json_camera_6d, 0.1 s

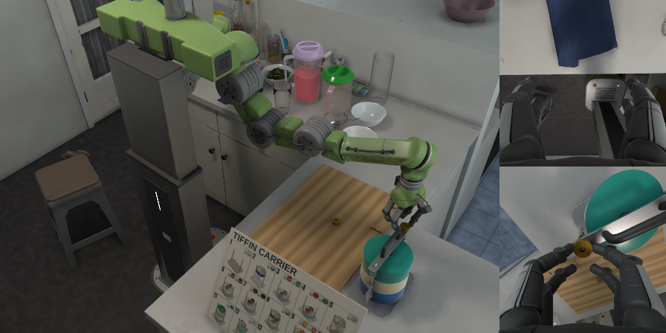R 440 158 1377, 5 75 66, -92 28 -26, 24, tips 19 -19 147, 18 21 147, -18 19 146, -18 -18 147. L -111 -392 2122, 4 75 66, 75 42 -52, 126, tips 18 74 147, 18 -74 147, -18 -74 147, -18 74 147. Base. Camera 1253, -5 -75 -66
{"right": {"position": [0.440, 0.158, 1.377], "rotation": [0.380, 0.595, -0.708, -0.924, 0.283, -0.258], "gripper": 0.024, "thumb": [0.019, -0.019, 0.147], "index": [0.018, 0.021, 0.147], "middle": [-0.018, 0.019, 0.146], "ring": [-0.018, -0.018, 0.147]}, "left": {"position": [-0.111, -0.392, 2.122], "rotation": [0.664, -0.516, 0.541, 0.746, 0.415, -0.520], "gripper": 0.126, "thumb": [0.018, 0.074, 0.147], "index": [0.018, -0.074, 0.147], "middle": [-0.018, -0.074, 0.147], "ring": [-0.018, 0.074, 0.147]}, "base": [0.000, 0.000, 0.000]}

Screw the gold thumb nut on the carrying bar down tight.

{"right": {"position": [0.441, 0.158, 1.377], "rotation": [0.352, 0.609, -0.710, -0.935, 0.267, -0.234], "gripper": 0.010, "thumb": [0.019, -0.015, 0.146], "index": [0.018, 0.016, 0.146], "middle": [-0.018, 0.015, 0.145], "ring": [-0.018, -0.015, 0.146]}, "left": {"position": [-0.110, -0.392, 2.122], "rotation": [0.664, -0.517, 0.541, 0.746, 0.415, -0.520], "gripper": 0.126, "thumb": [0.018, 0.074, 0.147], "index": [0.018, -0.074, 0.147], "middle": [-0.018, -0.074, 0.147], "ring": [-0.018, 0.074, 0.147]}, "base": [0.000, 0.000, 0.000]}
